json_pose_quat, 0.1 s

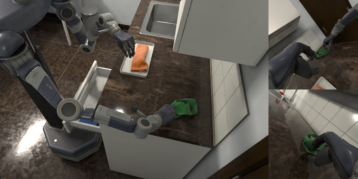R 743 -128 933, 29 40 -87, 52 69 50, 18, tips 15 30 125, 23 64 125, 6 63 125, -10 40 66, -21 39 59. L 475 99 1079, 47 -33 -82, -68 46 -57, 29, tips 15 -25 124, 24 -69 126, 6 -69 126, -10 -40 66, -21 -39 60. Base. Camera 658 -655 1761, -11 61 -79, 97 23 3
{"right": {"position": [0.743, -0.128, 0.933], "rotation": [0.079, 0.304, 0.917, 0.247], "gripper": 0.018, "thumb": [0.015, 0.030, 0.125], "index": [0.023, 0.064, 0.125], "middle": [0.006, 0.063, 0.125], "ring": [-0.010, 0.040, 0.066], "little": [-0.021, 0.039, 0.059]}, "left": {"position": [0.475, 0.099, 1.079], "rotation": [0.138, -0.445, 0.843, -0.267], "gripper": 0.029, "thumb": [0.015, -0.025, 0.124], "index": [0.024, -0.069, 0.126], "middle": [0.006, -0.069, 0.126], "ring": [-0.010, -0.040, 0.066], "little": [-0.021, -0.039, 0.060]}, "base": [0.000, 0.000, 0.000]}

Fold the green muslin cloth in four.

{"right": {"position": [0.746, -0.125, 0.933], "rotation": [0.078, 0.303, 0.917, 0.246], "gripper": 0.019, "index": [0.023, 0.063, 0.125], "middle": [0.006, 0.063, 0.126], "ring": [-0.010, 0.040, 0.065]}, "left": {"thumb": [0.015, -0.026, 0.124], "middle": [0.006, -0.069, 0.125]}}
